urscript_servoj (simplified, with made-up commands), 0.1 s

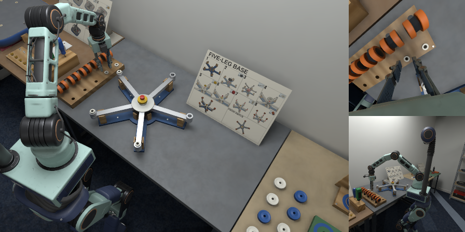R joints -28 49 -15 80 14 53 -49, 585 191 91, 0 0 -100, 86 -51 0, 38. Torso joints 332. Base. Camera -228 -565 1091, 55 23 -80, 43 -90 4
servoj([-0.4937, 0.8581, -0.2586, 1.3979, 0.2500, 0.9183, -0.8623])
rq_move(185)
set_torso([0.332])
set_base([0.000, 0.000, 0.0000])

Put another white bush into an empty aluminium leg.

servoj([-0.4928, 0.8655, -0.2577, 1.3950, 0.2521, 0.9133, -0.8592])
